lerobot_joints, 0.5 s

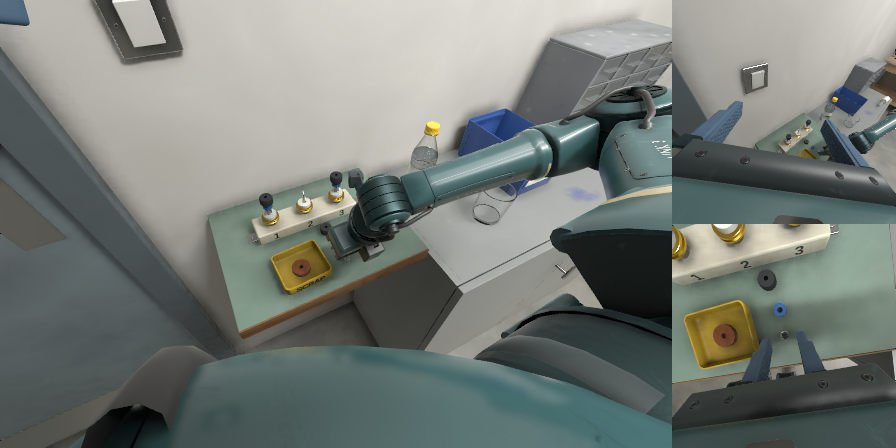R joints 79 60 -106 130 -133 70 80, 389 -217 46, 36 0 -93, 0 -100 0, 36. L joints 80 48 -36 128 -104 71 26, 435 91 476, 67 -67 -33, -73 -68 -10, 110. Torso joints 441. Base. Head -27 49. Camera 99 -36 516, 58 -30 -75, -46 -89 0
{"right_j1.pos": 78.8, "right_j2.pos": 60.2, "right_j3.pos": -105.7, "right_j4.pos": 130.1, "right_j5.pos": -132.6, "right_j6.pos": 69.6, "right_j7.pos": 80.1, "right_grip.pos": 33, "left_j1.pos": 80.0, "left_j2.pos": 47.9, "left_j3.pos": -35.6, "left_j4.pos": 127.8, "left_j5.pos": -104.1, "left_j6.pos": 71.1, "left_j7.pos": 26.5, "left_grip.pos": 100, "t1.pos": 441.0, "forward.pos": 0.0, "left.pos": 0.0, "turn_left.pos": 0.0, "pan.pos": -27.2, "tilt.pos": 48.9}

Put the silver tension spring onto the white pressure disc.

{"right_j1.pos": 75.8, "right_j2.pos": 58.4, "right_j3.pos": -106.4, "right_j4.pos": 126.3, "right_j5.pos": -135.5, "right_j6.pos": 67.1, "right_j7.pos": 80.4, "right_grip.pos": 24, "left_j1.pos": 80.0, "left_j2.pos": 47.9, "left_j3.pos": -35.6, "left_j4.pos": 127.8, "left_j5.pos": -104.1, "left_j6.pos": 71.1, "left_j7.pos": 26.5, "left_grip.pos": 100, "t1.pos": 441.0, "forward.pos": 0.0, "left.pos": 0.0, "turn_left.pos": 0.0, "pan.pos": -27.2, "tilt.pos": 48.9}
